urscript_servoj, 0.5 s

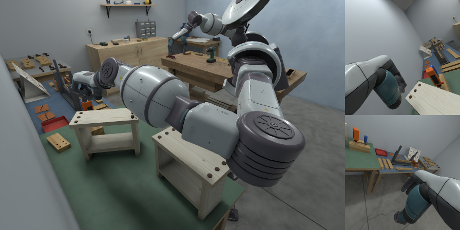R joints 138 84 -86 130 87 -75 33, 564 -338 337, -1 0 -100, 96 27 -1, 70, tips 21 13 153, 30 103 155, 6 103 155. L joints 118 96 -81 119 62 -37 34, 682 518 322, 48 -1 -88, -88 6 -48, 0, tips 29 -54 100, 26 -60 154, 8 -54 93. Torso joints 418. Base. Camera 138 998 646, 28 -80 -53, -94 -33 0
servoj([2.4056, 1.4683, -1.5046, 2.2757, 1.5202, -1.3026, 0.5760]) # right
rq_move(106) # right
set_thumb([0.021, 0.013, 0.153]) # right
set_index([0.030, 0.103, 0.155]) # right
set_middle([0.006, 0.103, 0.155]) # right
servoj([2.0614, 1.6767, -1.4153, 2.0841, 1.0827, -0.6536, 0.6014]) # left
rq_move(255) # left
set_thumb([0.029, -0.054, 0.100]) # left
set_index([0.026, -0.060, 0.154]) # left
set_middle([0.008, -0.054, 0.093]) # left
set_torso([0.418])
set_base([0.000, 0.000, 0.0000])

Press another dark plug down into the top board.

servoj([2.4003, 1.4676, -1.5076, 2.2763, 1.5150, -1.2993, 0.5770]) # right
rq_move(105) # right
servoj([2.1310, 1.8142, -1.4517, 2.1280, 1.8602, -0.6025, -0.2335]) # left
set_thumb([0.029, -0.055, 0.099]) # left
set_index([0.026, -0.059, 0.154]) # left
set_middle([0.008, -0.054, 0.092]) # left
set_torso([0.421])
set_base([0.000, 0.000, -0.0003])
